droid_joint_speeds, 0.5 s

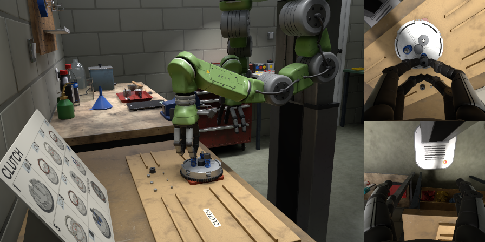R joints -48 -54 24 144 116 152 75, 150 -121 56, 0 0 -100, 0 100 0, 126, tips 18 -74 147, 18 74 147, -18 74 147, -18 -74 147. L joints -4 -21 79 55 60 -148 -64, 477 169 93, 0 1 -100, 62 78 0, 14, tips 18 14 146, 18 -16 146, -18 -6 143, -18 6 143. Torso joints 730. Base. Camera 819 993 430, -36 -90 -26, -92 38 -4

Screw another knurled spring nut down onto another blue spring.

[0.00, 0.01, -0.02, 0.00, 0.02, -0.02, 0.01, 0.00, 0.000, 0.000, 0.000, 0.000, 0.000, 0.000, 0.000, 0.000, 0.000, 0.000, 0.000, 0.000, -0.03, -0.13, 0.10, 0.02, -0.03, 0.04, -1.29, 0.90, 0.000, 0.021, 0.008, 0.000, -0.028, 0.010, 0.000, -0.011, 0.005, 0.000, 0.013, 0.006, 0.003, 0.000, 0.000, 0.000]
